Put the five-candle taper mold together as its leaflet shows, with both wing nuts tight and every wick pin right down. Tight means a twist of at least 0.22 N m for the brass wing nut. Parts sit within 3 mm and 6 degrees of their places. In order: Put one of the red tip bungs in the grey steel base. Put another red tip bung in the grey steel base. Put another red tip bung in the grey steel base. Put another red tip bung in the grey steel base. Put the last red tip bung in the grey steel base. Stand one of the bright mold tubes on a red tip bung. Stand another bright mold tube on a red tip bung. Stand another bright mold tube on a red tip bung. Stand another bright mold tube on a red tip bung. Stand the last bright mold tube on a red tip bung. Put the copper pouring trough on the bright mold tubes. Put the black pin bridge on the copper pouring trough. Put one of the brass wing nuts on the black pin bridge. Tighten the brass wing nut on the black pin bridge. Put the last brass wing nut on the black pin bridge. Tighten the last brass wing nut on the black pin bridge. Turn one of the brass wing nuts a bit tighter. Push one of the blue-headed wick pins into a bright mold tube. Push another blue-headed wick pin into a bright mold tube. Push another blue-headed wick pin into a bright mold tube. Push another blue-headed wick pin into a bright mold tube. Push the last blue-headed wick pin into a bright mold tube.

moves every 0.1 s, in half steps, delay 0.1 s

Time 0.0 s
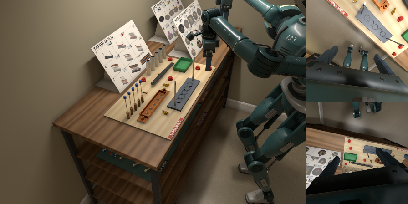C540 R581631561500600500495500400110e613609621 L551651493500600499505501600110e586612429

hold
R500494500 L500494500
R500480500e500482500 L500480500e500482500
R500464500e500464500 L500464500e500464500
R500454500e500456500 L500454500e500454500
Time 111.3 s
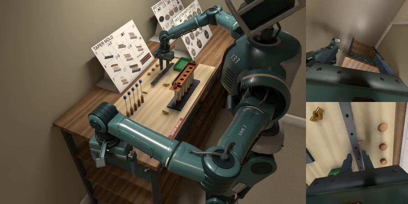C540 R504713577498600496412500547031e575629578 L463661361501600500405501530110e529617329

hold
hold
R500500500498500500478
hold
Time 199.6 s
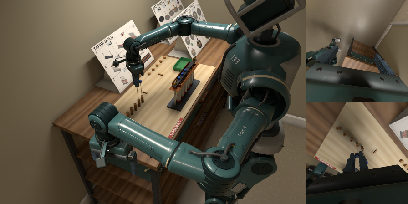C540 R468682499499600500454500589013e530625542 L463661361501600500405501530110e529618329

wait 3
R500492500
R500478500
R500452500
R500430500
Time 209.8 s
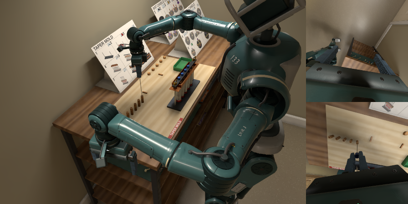C540 R472671507499600500504500600012e535620549 L463661361501600500405501530110e529618329

R558434526500482500500
R578458537500478500500
R589470543500476498500
R591472543502474498500e569488559
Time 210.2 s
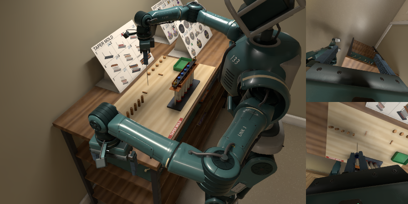C540 R483657512498600500492500600012e543614558 L463661361501600500405501530110e529618329

R591472541502472498500
R591472541500472498500
R591474543500474498500
R591474543500474498500
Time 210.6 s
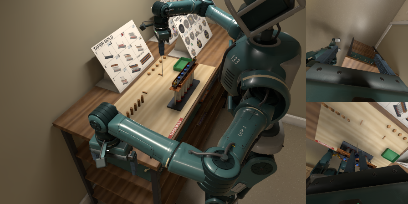C540 R505650523498600500470499595012e563613573 L463661361501600500405501530110e529618329

R591474543500474498500
R591472543500474498500
R591472543500474498500
R589474541500474498500
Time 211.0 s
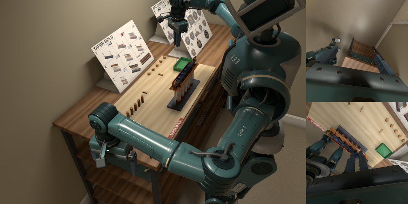C540 R523645531499600500454500589012e577614578 L463661361501600500405501530110e529618329

R575478533500478498500
R557482524502484498500
R531490515502490498500
hold
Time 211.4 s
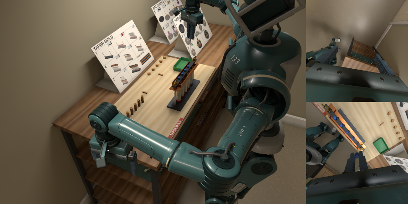C540 R540639539499600500440499580012e594617581 L463661361501600500405501530110e529618329

hold
hold
R498510500498500500500
R498520500
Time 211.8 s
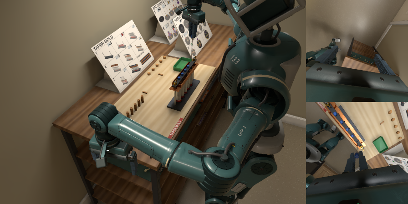C540 R540639539500600500439500579012e594617581 L463661361501600500405501530110e529618329

R500524500
R500522500
R500520500
R500516500
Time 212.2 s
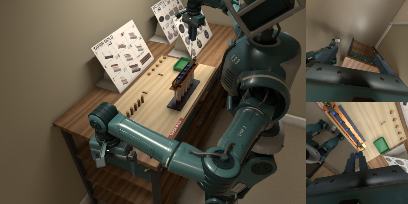C540 R540644539500600499439500579012e595618582 L463661361501600500405501530110e529618329

hold
hold
hold
R500520500
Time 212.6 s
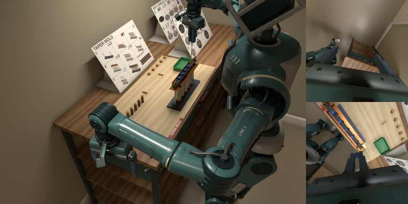C540 R540646539500600499439500579012e596619582 L463661361501600500405501530110e529618329

R500542500
R500562500
R500576500
R500582500
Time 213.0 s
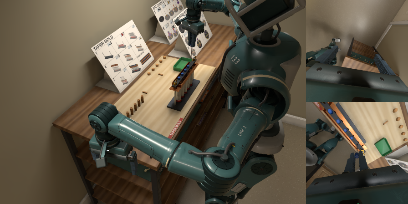C540 R540654539500600499439501579012e598621582 L463661361501600500405501530110e529618329

R500580500
R500566500
R500550500498502500500
R500530500498516500500
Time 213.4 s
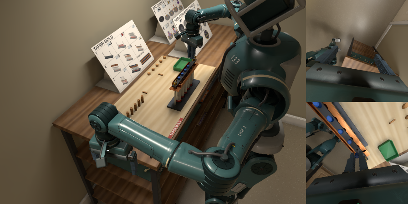C540 R540671539500600499439501579012e602624582 L463661361501600500405501530110e529618329

R500518500500530500500
R500510500500536500500
R500506500500536500500
R500504500500536502500
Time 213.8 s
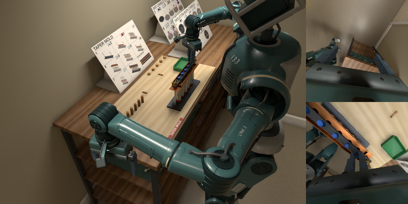C540 R540676539500600498454501589012e603625582 L463661361501600500405501530110e529618329

R500504500500536500500
R500504500500538500500
R500504500500534500500
R500502500500520500500
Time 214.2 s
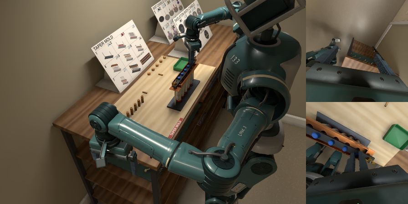C540 R540677539499600499481501598012e603625582 L463661361501600500405501530110e529618329

hold
hold
R500506500
R500512500500500500514
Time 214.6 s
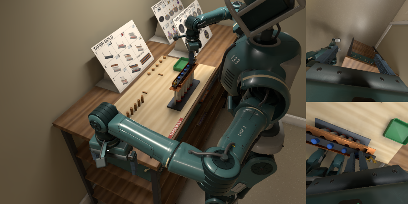C540 R540677539499600499490501599012e603625582 L463661361501600500405501530110e529618329

R500508500500502500512
R500502500
hold
R500496500
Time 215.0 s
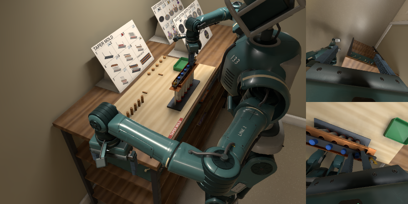C540 R540679539499600499490501600024e603626582 L463661361501600500405501530110e529618329

R500472500
R507446505500502500500
R531434525500518500500
R557436549500534500540
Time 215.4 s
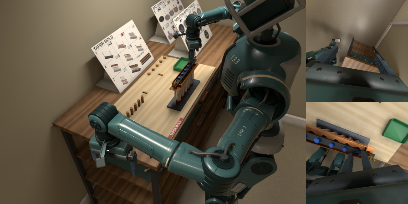C540 R540673539499600499491501600024e603625582 L463661361501600500405501530110e529618329

R570440561500540498540e593504485
R574442562500540498540e584516479 Le500504498
R580444551502540498540
R584448536500538498540
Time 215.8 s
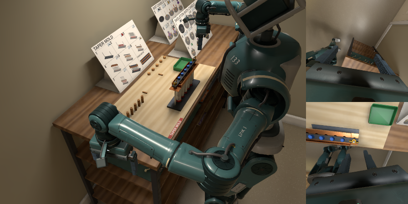C540 R554659551499600499519501598044e622626578 L463661361501600500405501530110e529618329

R578458519500532498540e568504470
R564466507502524498538e554490472
R537482502e527488483
R510494500500504498500
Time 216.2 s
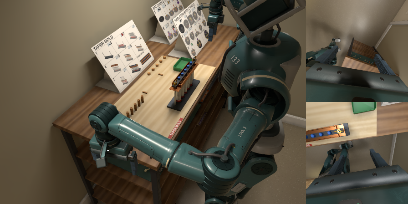C540 R570649556499600500542500591080e637627572 L463661361501600500405501530110e529619329

hold
hold
hold
hold
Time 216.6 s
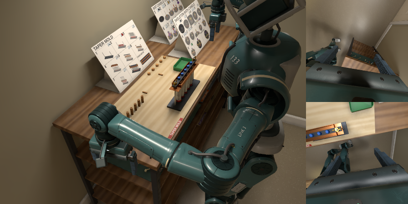C540 R572649557500600500543500590100e638627571 L463661361501600499405501530110e529618329

hold
hold
hold
hold
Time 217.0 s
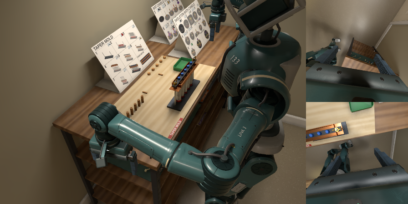C540 R572649557500600500543500590100e638627571 L463661361501600499405501530110e529618329

hold
hold
hold
hold
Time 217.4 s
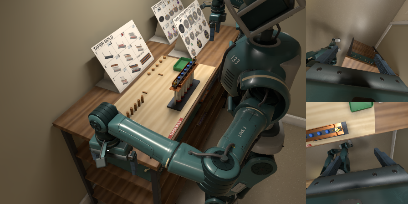C540 R572649557500600500543500590100e638627571 L463661361501600500405501530110e529618329

done
